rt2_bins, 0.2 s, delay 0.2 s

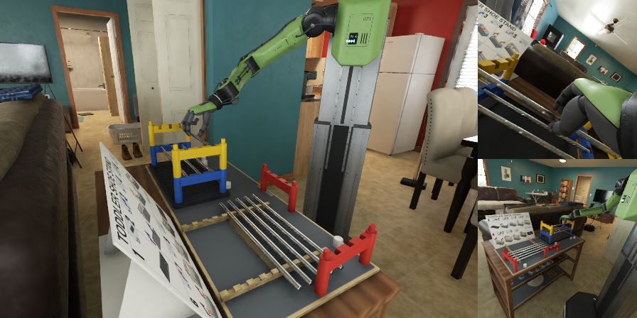R 434 -535 199, 25 -17 -95, 73 -61 30, 27, tips 14 25 125, 21 67 126, 5 67 126, -10 40 66. Base. Camera 1253 -34 441, -88 -34 -34, -37 93 3

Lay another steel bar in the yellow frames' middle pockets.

0 128 128 130 128 128 128 186 128 128 128 128 128 128 128 128 128 128 128 128 128 128 128
